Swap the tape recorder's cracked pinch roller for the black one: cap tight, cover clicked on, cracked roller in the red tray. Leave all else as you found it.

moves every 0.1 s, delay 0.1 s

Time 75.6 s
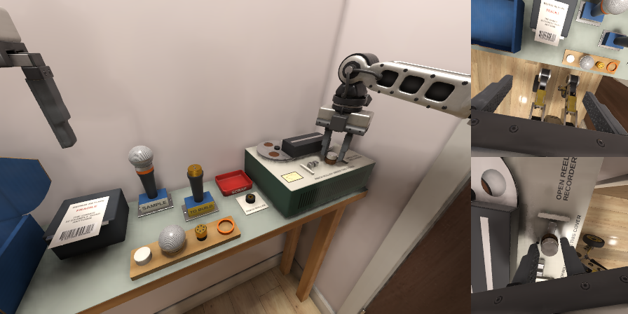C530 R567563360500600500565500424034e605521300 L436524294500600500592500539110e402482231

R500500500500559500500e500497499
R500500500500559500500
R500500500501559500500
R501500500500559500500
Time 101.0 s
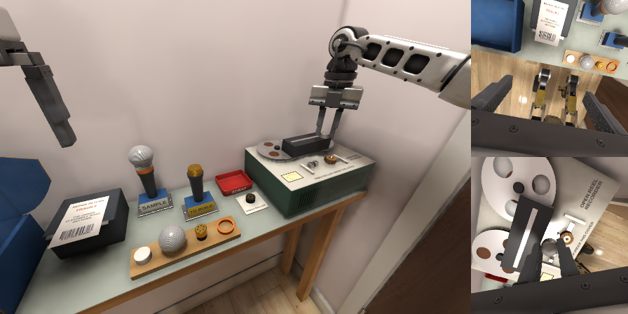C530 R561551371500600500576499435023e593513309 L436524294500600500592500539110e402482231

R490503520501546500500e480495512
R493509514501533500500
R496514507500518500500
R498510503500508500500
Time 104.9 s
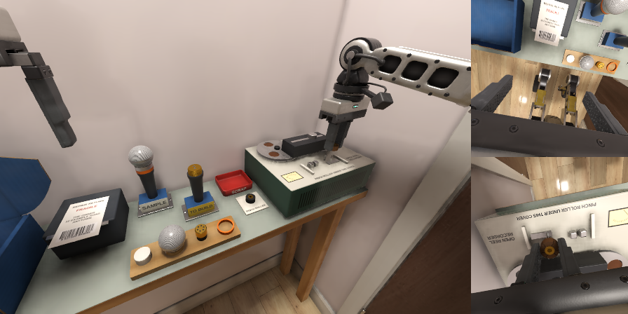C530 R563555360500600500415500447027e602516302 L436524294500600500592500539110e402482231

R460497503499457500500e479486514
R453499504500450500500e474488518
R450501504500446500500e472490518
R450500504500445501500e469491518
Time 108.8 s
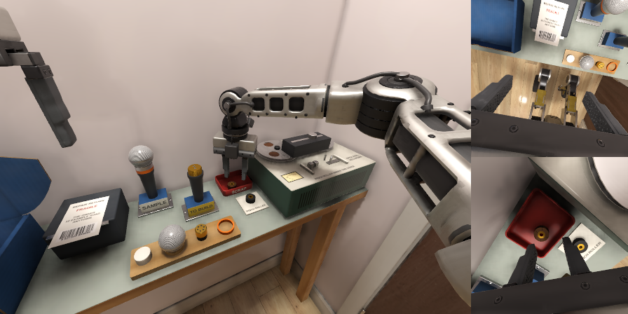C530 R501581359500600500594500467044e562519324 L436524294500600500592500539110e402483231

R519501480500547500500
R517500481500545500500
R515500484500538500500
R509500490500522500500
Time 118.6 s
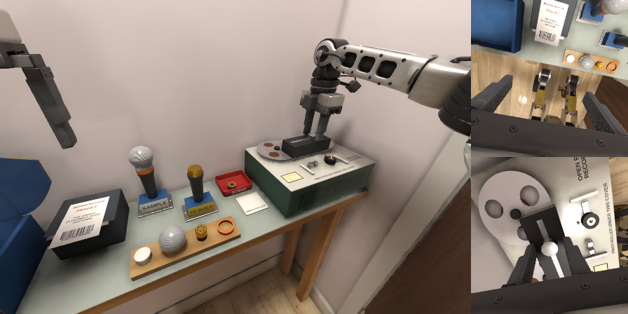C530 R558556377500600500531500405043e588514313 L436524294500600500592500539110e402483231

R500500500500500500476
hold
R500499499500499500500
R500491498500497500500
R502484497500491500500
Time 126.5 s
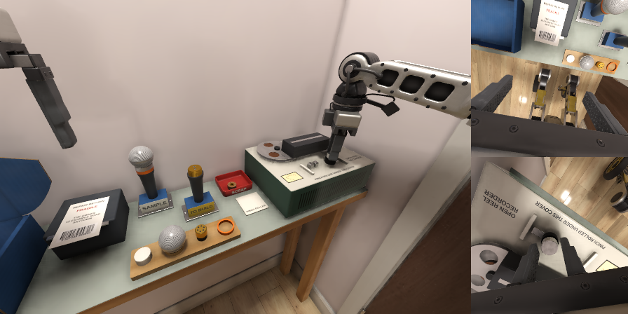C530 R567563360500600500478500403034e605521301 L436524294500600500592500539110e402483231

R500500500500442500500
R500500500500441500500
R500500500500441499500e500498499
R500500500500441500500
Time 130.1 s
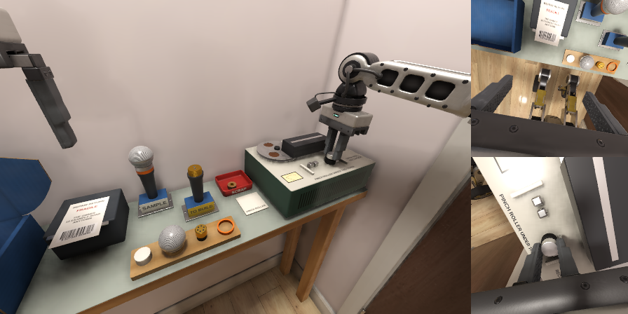C530 R567563360500600500484500599023e605520300 L436524294500600500592500539110e402483231

R500500501500555500500e500497499
R500500501500535500500
hold
hold
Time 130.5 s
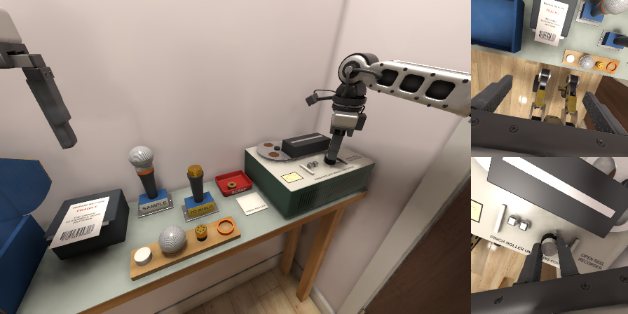C530 R567563360500600500546500589023e605520300 L436524294500600500592500539110e402483231

hold
R500500500500500500511
hold
hold
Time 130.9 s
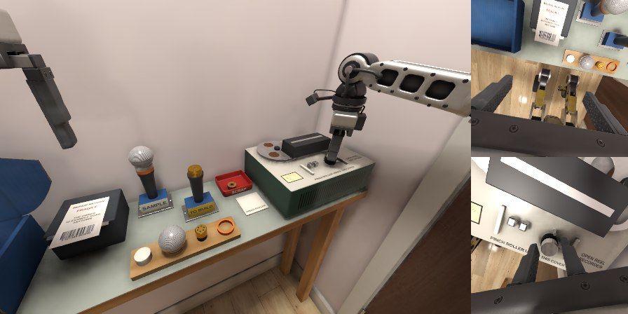C530 R567563360500600500546500589034e605520300 L436525294500600500592500539110e402483231

hold
R501500500500486500500
R501500500500462500500
R500500500500447500500
R500500500500442500500
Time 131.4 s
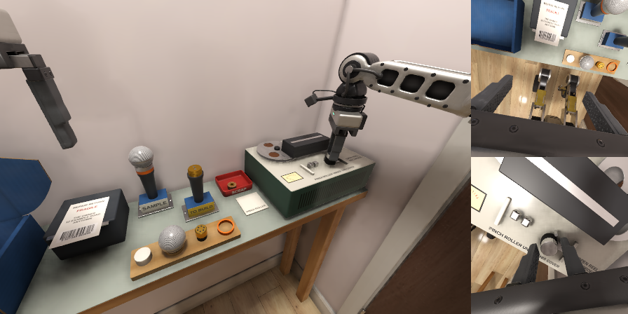C530 R567563360500600500521500598034e605520300 L436525294500600500592500539110e402483231

R500500500500441500500e500498499
R500500500500441500500
R499500500500442500500
R500500500500442500500
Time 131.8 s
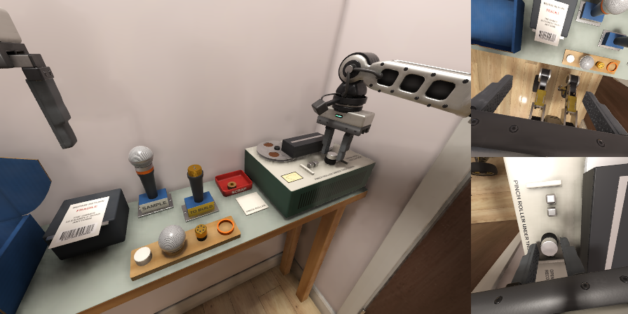C530 R567563360500600500429500570034e605521300 L436524294500600500592500539110e402483231

R500500500500441500500
R500500500500441500500e500499500
R500500500500441500500
R500500500500441500500
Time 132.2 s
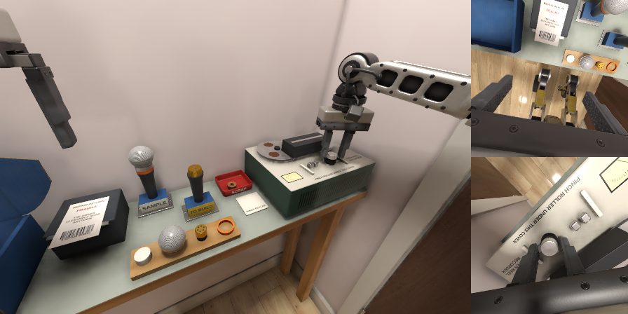C530 R567563360500600500401500489034e605521301 L436524294500600500592500539110e402482231

R500501500500442500500
R500500500500442500500
R500500500500441500500e499499501
R500500500500441500500
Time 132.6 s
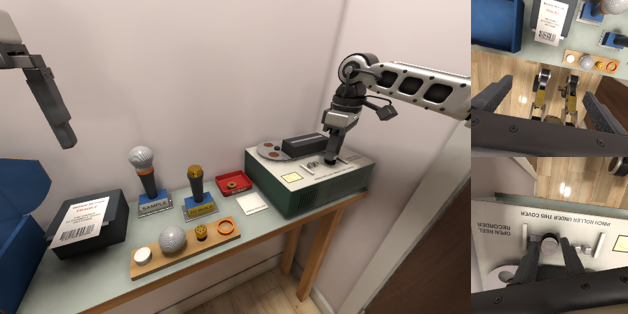C530 R567563360500600500437500422034e605522301 L436525294500600500592500539110e402483231

R500499500500441500500
R500500500500442500500
R500500500500442500500e500499500
R500500500500441500500
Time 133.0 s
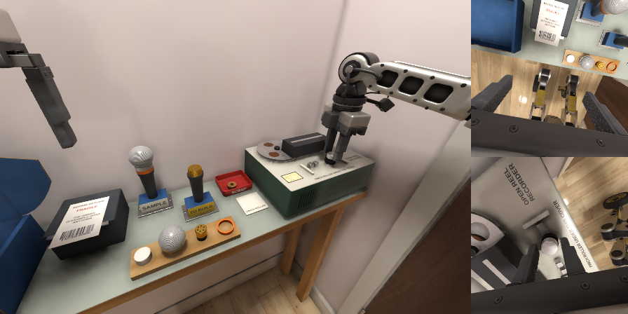C530 R567563360500600500522500402034e605523301 L436524294500600500592500539110e402483231

R500500500500441500500
R501501500499441499500
R500500500500441500500
R499500500500442500500e500497499
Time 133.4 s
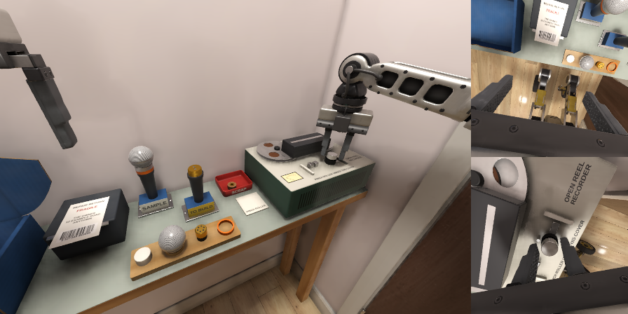C530 R567563360500600500590500456034e605523301 L436524294500600500592500539110e402483231

R500500500500455500500
R500499501500478500500
R501500500500495500466
R500500500
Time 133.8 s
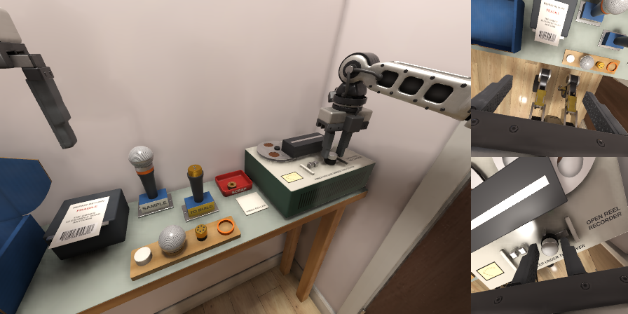C530 R567563360500600500598500518034e605522301 L436524294500600500592500539110e402483231

hold
hold
R500500500500513500500
R500500500500537500500
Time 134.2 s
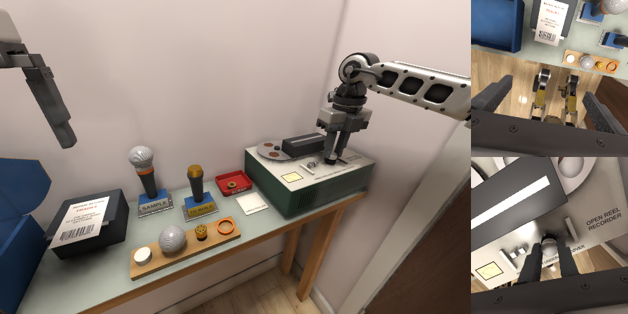C530 R567563360500600500599500515024e605522301 L436524294500600500592500539110e402483231

R500500500500553500500
R500500500500558500500
R500500500500559500500
R500500500500559500500e500497499
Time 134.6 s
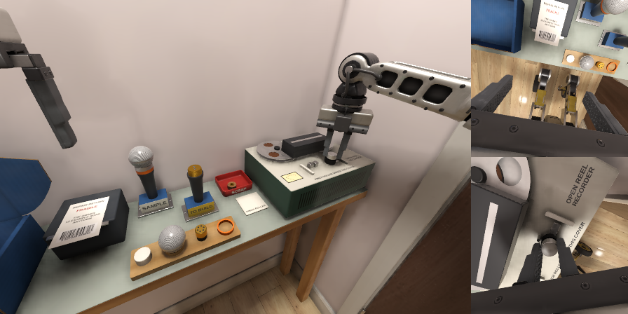C530 R567563360500600500573500432024e605523301 L436524294500600500592500539110e402483231

R499500500500559500500
R499500500500559500500
R499500500500558500500
R499500500500558500500e500497499
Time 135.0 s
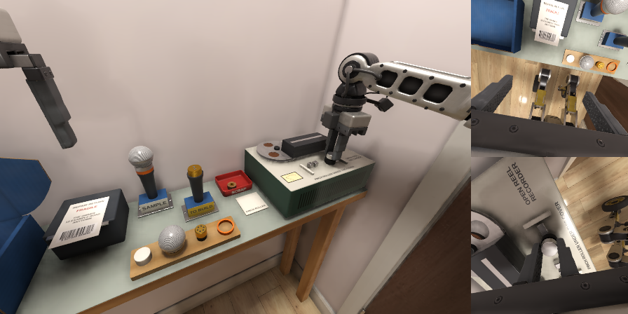C530 R567563360500600500504500400024e605522301 L436524294500600500592500539110e402483231

R499500501501559500500
R499500501501559500500
R499500501501558500500
R499500501501559500500e500497499
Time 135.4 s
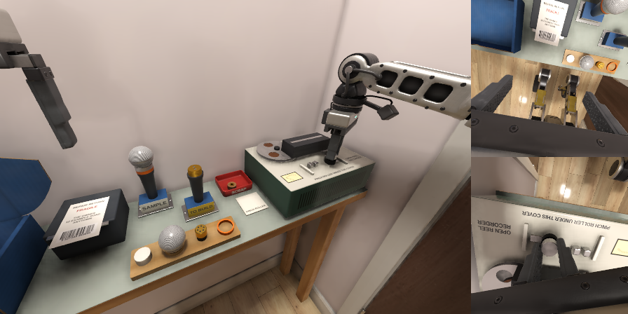C530 R567563360500600500425500434024e605522301 L436524294500600500592500539110e402483231

R500500501501559500500
R500500501501558500500
R500500502501559500500
R500500502500559500500
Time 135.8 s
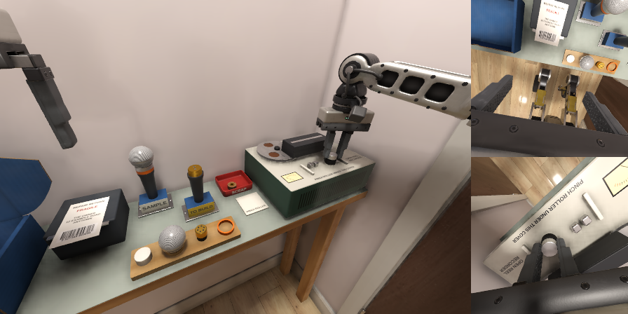C530 R567563360500600500404500528024e605522300 L436525294500600500592500539110e402483231

R500500501500559500500e499496500
R500500501501559499500
R500500501501559499500
R501500501500559500500
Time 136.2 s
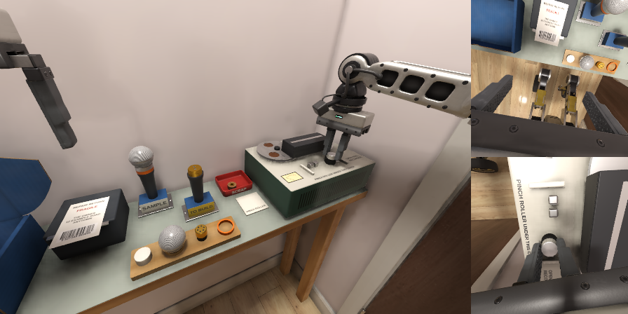C530 R567563360500600500452500588024e605521300 L436524294500600500592500539110e402483231

R501500501500559500500e499497500
R501500501500559500500
R501500501500545500500
R501500500500521500500
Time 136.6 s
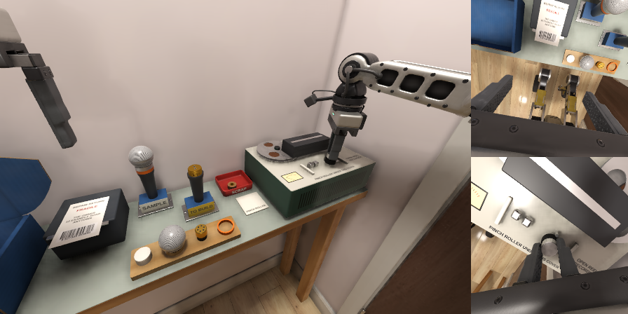C530 R567563360500600500536500593024e605520300 L436524294500600500592500539110e402483231

hold
R501500500500501500500
hold
hold
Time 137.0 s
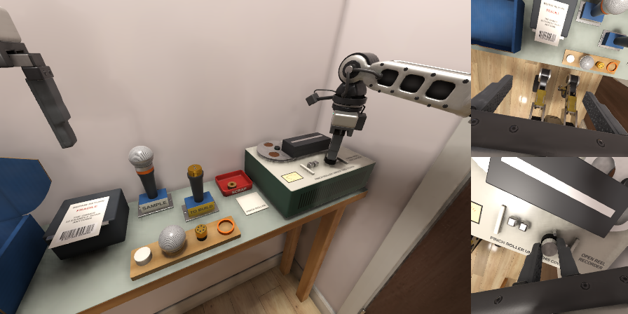C530 R567563360500600500546500589024e605520300 L436524294500600500592500539110e402482231

R501500500500500500510
hold
hold
hold
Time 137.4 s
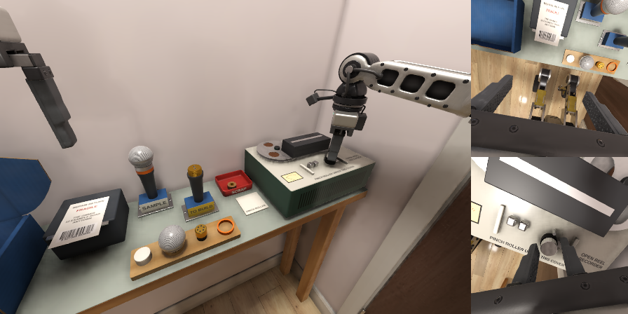C530 R567563360500600500546500589034e605520300 L436524294500600500592500539110e402482231

R499500500500486500500
R500500500500462500500
R500500500500447499500e500500500
R500500500500442500500
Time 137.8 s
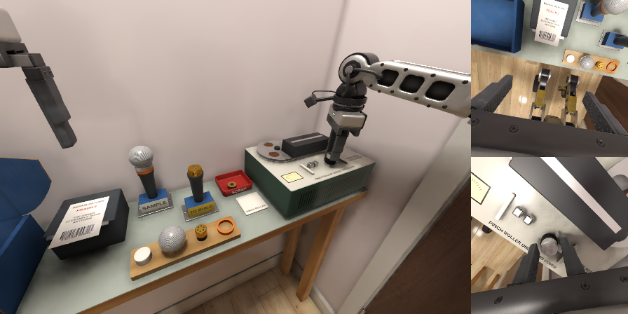C530 R567563360500600500510500599034e605521300 L436524294500600500592500539110e402483231

R499500500500441500500
R500500500500442500500e500500500
R500500500500442500500
R500500501500441500500
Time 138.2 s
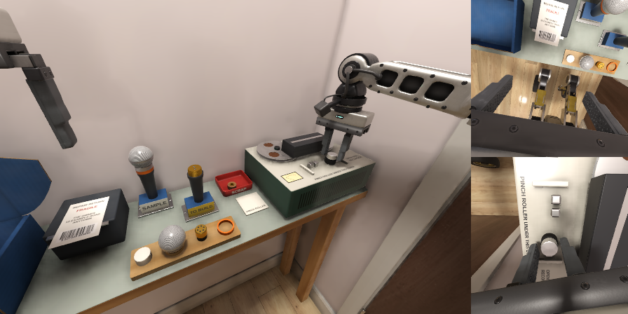C530 R567563360500600500429500571034e605521300 L436524294500600500592500539110e402483231

R500501500500441500500
R500500500500441500500e500499500
R500499500500441500500
R500499500500442500500
